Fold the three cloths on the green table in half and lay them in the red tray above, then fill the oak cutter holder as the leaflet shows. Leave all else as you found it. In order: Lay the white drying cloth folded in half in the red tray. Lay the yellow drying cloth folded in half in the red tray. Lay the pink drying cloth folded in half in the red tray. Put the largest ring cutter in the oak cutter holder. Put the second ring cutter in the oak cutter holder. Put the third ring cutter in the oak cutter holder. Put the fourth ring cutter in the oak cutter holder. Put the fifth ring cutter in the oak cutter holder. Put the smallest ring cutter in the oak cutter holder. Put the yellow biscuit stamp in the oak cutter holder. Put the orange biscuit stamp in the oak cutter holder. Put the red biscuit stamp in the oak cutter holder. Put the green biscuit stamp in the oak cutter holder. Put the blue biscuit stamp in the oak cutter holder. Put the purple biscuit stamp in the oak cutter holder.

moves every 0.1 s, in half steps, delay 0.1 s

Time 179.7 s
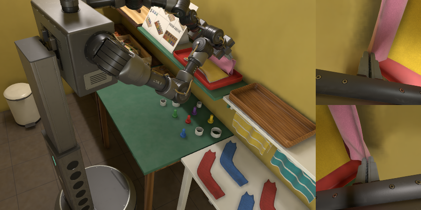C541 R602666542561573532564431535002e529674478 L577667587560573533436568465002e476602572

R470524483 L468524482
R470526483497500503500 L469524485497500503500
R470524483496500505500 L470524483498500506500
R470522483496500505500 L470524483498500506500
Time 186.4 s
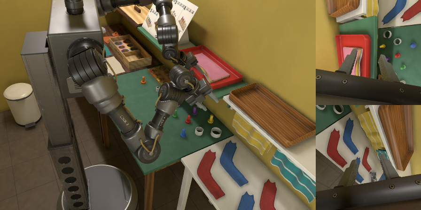C541 R565675452569572509571431510050e495694409 L558675504569572509428569490050e510590548

B504500431
B503500437
B503500444
R500498504 B502500453
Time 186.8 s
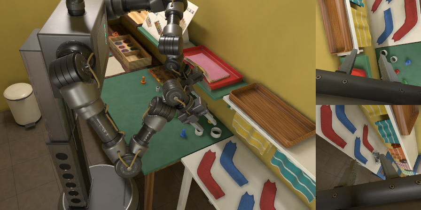C541 R557675421569572495572431494050e478694394 L561675473569572494428569506050e523590526

B502500462
L500498504 B502500473
R500500504 B501500485
L503500506
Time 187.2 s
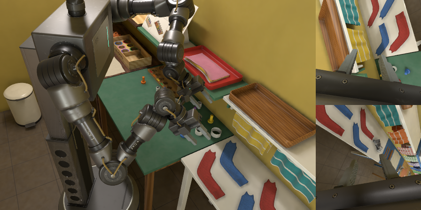C541 R549675404568572486570431485050e468694387 L560675455568572486429569515050e529590512

R501500506
L498500504
hold
hold
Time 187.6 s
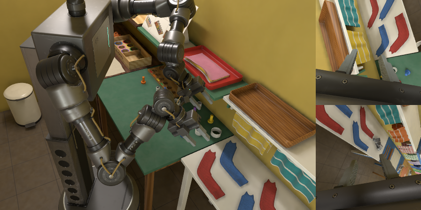C541 R549675405568572486570431485050e468694387 L560675456568572485429569515050e529590512

hold
hold
hold
hold
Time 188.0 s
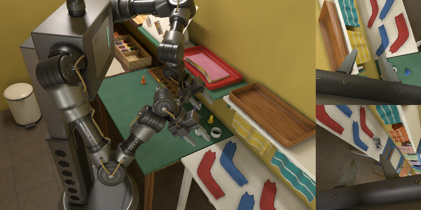C541 R549675404568572486570431485050e468694387 L560675455568572486429569515050e529590512

R500504500 L500504500
R500514500e500514500 L500514500e500514500
R500528500e502528500 L500528500e500528500
R500540500e502540500 L500538500e500540500
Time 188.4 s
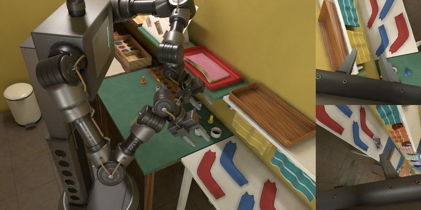C541 R549676404568572486570431485050e467694387 L560676455568572485429569515050e529591512

R500548500e496546500 L500548500e500546500
R500554500e492548499 L500554500e502552498
R500550500e496546498 L500550500e502550500
R500544500e500544500 L500544500e500546500
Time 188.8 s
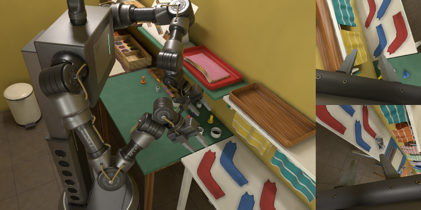C541 R549686404568572486571431485050e467703387 L560685455568572485429569515050e529600512

R500542500e500544500 L500542500e500542500
R500544502e500544500 L500544502e500544500
R500544500e500544500 L500546502e500546500
R500542500e502544500 L498542500e500544500
